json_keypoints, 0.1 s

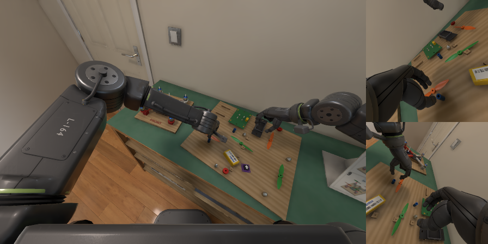R 431 -323 172, 0 0 -100, 87 50 0, 27, tips 13 19 105, 20 59 105, 5 59 105, -8 34 55, -18 32 50. L 460 -136 79, 0 0 -100, -83 56 0, 24, tips 13 -21 104, 20 -58 105, 6 -58 105, -8 -34 55, -18 -33 50. Base. Head 0 50. Camera 131 -2 561, 64 0 -77, 0 -100 0
{"right": {"points": [431.1, -323.7, 292.4, 410.9, -334.9, 172.3, 451.8, -311.5, 172.5], "thumb": [12.9, 19.4, 104.9], "index": [19.5, 59.2, 104.8], "middle": [4.9, 59.0, 105.5], "ring": [-8.1, 34.0, 55.4], "little": [-18.0, 32.4, 50.2]}, "left": {"points": [460.6, -136.1, 198.7, 442.3, -123.9, 78.7, 478.6, -148.5, 78.7], "thumb": [12.6, -21.1, 104.3], "index": [19.7, -57.5, 105.0], "middle": [5.7, -57.7, 105.4], "ring": [-8.1, -33.7, 55.2], "little": [-17.9, -32.6, 50.1]}, "base": [0.0, 0.0, 0.000], "head": [0.002, 0.871]}

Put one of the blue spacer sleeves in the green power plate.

{"right": {"points": [430.9, -323.7, 292.4, 410.8, -335.0, 172.3, 451.5, -311.7, 172.5], "thumb": [13.0, 19.5, 104.9], "index": [19.5, 58.7, 104.9], "middle": [4.8, 59.0, 105.5], "little": [-17.7, 32.5, 49.6]}, "left": {"points": [460.6, -135.3, 185.0, 442.1, -123.0, 65.1, 478.8, -147.5, 65.0], "thumb": [12.2, -20.9, 104.2], "index": [19.7, -57.6, 104.8], "middle": [5.7, -57.8, 105.5], "ring": [-8.1, -34.2, 55.3], "little": [-17.3, -32.6, 49.4]}}
